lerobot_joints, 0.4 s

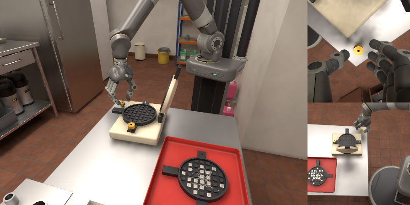R joints 35 31 10 106 -20 46 -10, 552 -242 53, 6 -2 -100, 93 -37 6, 43, tips 0 -34 176, 30 32 178, 0 32 178, -30 32 178. Torso joints 673. Base. Camera 1097 369 497, -69 -51 -51, -60 80 0
{"j1.pos": 34.6, "j2.pos": 31.5, "j3.pos": 10.2, "j4.pos": 105.9, "j5.pos": -19.9, "j6.pos": 46.2, "j7.pos": -10.4, "grip.pos": 28, "thumb_x.pos": 0.0, "thumb_y.pos": -33.9, "thumb_z.pos": 175.6, "index_x.pos": 30.3, "index_y.pos": 31.9, "index_z.pos": 177.9, "middle_x.pos": 0.0, "middle_y.pos": 32.2, "middle_z.pos": 178.4, "ring_x.pos": -30.3, "ring_y.pos": 32.1, "ring_z.pos": 178.1, "t1.pos": 673.1, "forward.pos": 0.0, "left.pos": 0.0, "turn_left.pos": 0.0}

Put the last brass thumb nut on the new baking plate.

{"j1.pos": 34.1, "j2.pos": 33.8, "j3.pos": 9.6, "j4.pos": 106.2, "j5.pos": -19.6, "j6.pos": 43.1, "j7.pos": -9.0, "grip.pos": 28, "thumb_x.pos": 0.0, "thumb_y.pos": -34.0, "thumb_z.pos": 175.5, "index_x.pos": 30.3, "index_y.pos": 32.0, "index_z.pos": 177.8, "middle_x.pos": 0.0, "middle_y.pos": 31.7, "middle_z.pos": 178.4, "ring_x.pos": -30.3, "ring_y.pos": 32.2, "ring_z.pos": 178.0, "t1.pos": 673.2, "forward.pos": 0.0, "left.pos": 0.0, "turn_left.pos": 0.0}
